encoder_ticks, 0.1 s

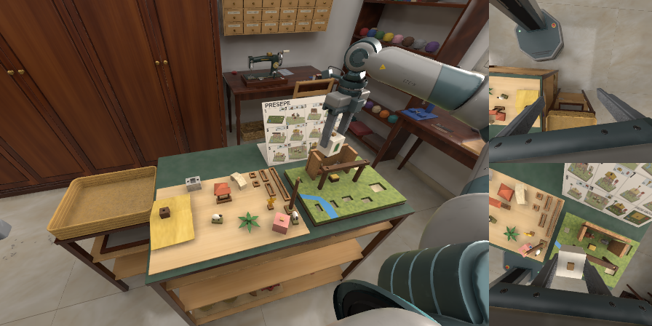R joints 109 81 -96 106 -83 101 24, 477 -545 1068, -1 2 -100, 2 -100 -2, 55. L joints 113 61 -88 122 -68 102 -116, 462 317 1150, 0 0 -100, 0 100 0, 128. Torso joints 715. Base. Head -27 41. Camera 129 -39 1447, 67 -34 -66, -45 -89 0
3289,2973,954,3252,1106,3201,2321,55,3339,2739,1043,3436,1273,3212,728,128,715,0,0,2048,1741,2520

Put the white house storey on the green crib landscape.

3331,2991,905,3144,1075,3206,2229,44,3339,2739,1043,3437,1273,3212,728,128,715,0,0,2048,1742,2520
